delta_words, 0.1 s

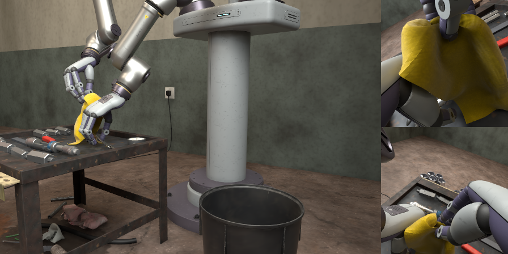R -338 57 974, 22 94 -24, -57 -7 -82, 0, tips 17 44 138, 23 61 140, 5 60 140, -12 50 133. L -299 183 944, -16 98 15, 70 0 72, 26, tips 16 -30 137, 24 -73 138, 5 -73 138, -14 -74 134. Camera 211, 0 15 99, 100 0 0

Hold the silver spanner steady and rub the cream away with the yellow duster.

R right 1 down 3 near 1 open 1t502520493i499484494m500489494r500500499 L right 1 up 7 near 2 open 1t500500500i500500500m500500500r500500500
